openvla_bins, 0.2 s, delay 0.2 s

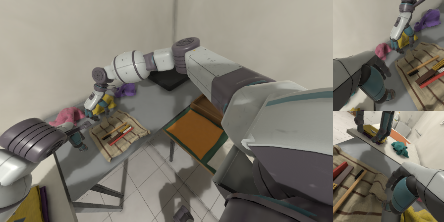R -407 28 698, 0 67 74, -73 51 -45, 40, tips 21 27 153, 30 88 155, 6 88 154. L -384 145 502, 0 66 75, 71 53 -47, 40, tips 21 -27 153, 30 -88 155, 6 -88 154. Base. Head -45 48. Camera 1406, 0 -67 -74

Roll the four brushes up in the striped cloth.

128 131 131 128 128 128 85 128 128 128 128 128 128 128 128 128 128 128 128 128 128 128 87 128 128 128 128 128 128 128 128 128 128 128 128 128 128
